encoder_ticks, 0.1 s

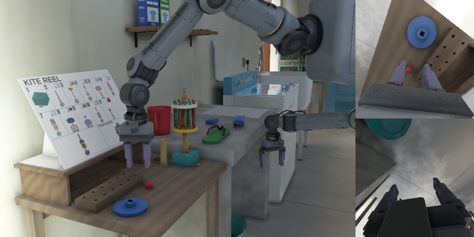R joints 9 -7 -40 76 -2 -87 42, 388 52 598, 0 0 -100, 0 -100 0, 94. L joints 36 120 -96 90 -34 24 46, 53 750 812, 0 0 -100, 43 90 0, 45. Torso joints 338. Base. Camera -897 925 1147, 93 -30 -21, -31 -95 -3
2150,1964,1596,2910,2028,1054,2526,94,2457,3416,957,3077,1658,2319,2570,45,338,0,0,2048

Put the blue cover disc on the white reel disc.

2151,1964,1596,2909,2028,1054,2527,94,2499,3377,849,2996,1720,2346,2603,49,338,0,0,2048
